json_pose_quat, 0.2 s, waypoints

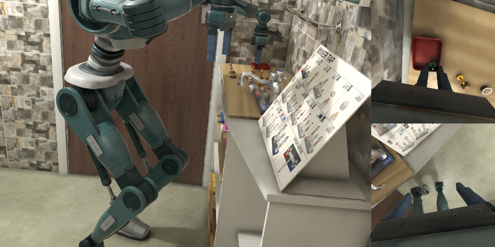R 397 -125 969, 0 0 -100, 0 -100 0, 110. L 333 648 791, 1 0 -100, 36 -93 0, 20. Base. Camera 751 -1168 1204, -36 85 -38, 91 41 7
{"right": {"position": [0.397, -0.125, 0.969], "rotation": [0.000, 1.000, 0.000, 0.000], "gripper": 0.110}, "left": {"position": [0.333, 0.648, 0.791], "rotation": [0.000, -0.983, -0.184, -0.004], "gripper": 0.020}, "base": [0.000, 0.000, 0.000]}

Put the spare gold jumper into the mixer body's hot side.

{"left": {"position": [0.334, 0.627, 0.811], "rotation": [0.003, -0.983, -0.184, -0.002]}}
